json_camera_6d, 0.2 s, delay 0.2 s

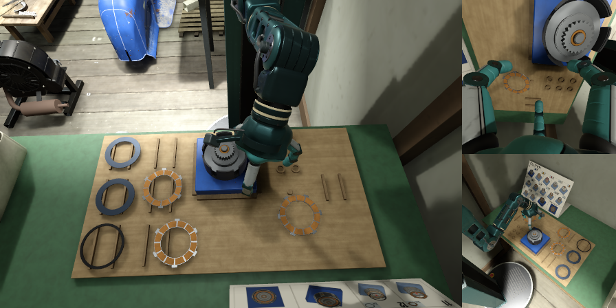R 59 23 536, 1 46 89, 39 -82 42, 103, tips 0 -59 152, 53 30 152, -52 30 152. Base. Camera 1450, -1 -46 -89
{"arm": {"position": [0.059, 0.023, 0.536], "rotation": [-0.920, -0.343, 0.192, 0.393, -0.817, 0.422], "gripper": 0.103, "thumb": [0.000, -0.059, 0.152], "index": [0.053, 0.030, 0.152], "middle": [-0.052, 0.030, 0.152]}, "base": [0.000, 0.000, 0.000]}

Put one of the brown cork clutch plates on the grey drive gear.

{"arm": {"position": [0.131, 0.080, 0.537], "rotation": [-0.911, -0.361, 0.200, 0.413, -0.809, 0.418], "gripper": 0.097, "thumb": [0.000, -0.056, 0.152], "index": [0.050, 0.028, 0.153], "middle": [-0.049, 0.029, 0.152]}, "base": [0.000, 0.000, 0.000]}
